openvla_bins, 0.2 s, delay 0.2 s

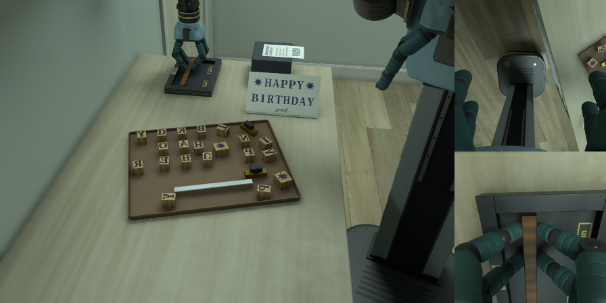R -106 -257 1315, -1 79 62, 99 10 -11, 9, tips 19 -13 130, 19 12 130, -19 12 130, -19 -12 130. L 283 -88 609, 0 79 61, -88 -29 37, 112, tips 19 66 131, 19 -66 131, -19 -66 131, -19 66 131. Base. Camera 629, 1 -79 -61

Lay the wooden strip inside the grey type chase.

128 128 128 128 128 128 42 128 127 128 128 129 128 128 129 128 128 127 128 128 128 128 128 128 128 255 128 128 128 128 128 128 128 128 128 128 128 128 128 128 128
